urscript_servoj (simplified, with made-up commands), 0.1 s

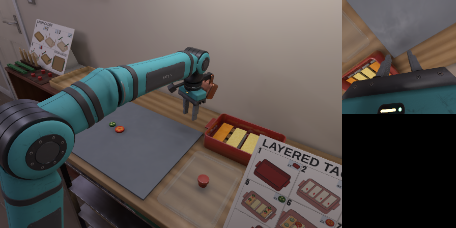R joints -17 7 88 0 84 17, 705 199 107, 0 -1 -100, -1 100 -1, 44. Camera 208 -360 620, 48 67 -57, 82 -56 3
servoj([-0.3029, 0.1285, 1.5426, -0.0085, 1.4668, 0.2918])
rq_move(153)

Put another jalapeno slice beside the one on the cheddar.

servoj([-0.4275, 0.0857, 1.5985, -0.0016, 1.4561, 0.4156])
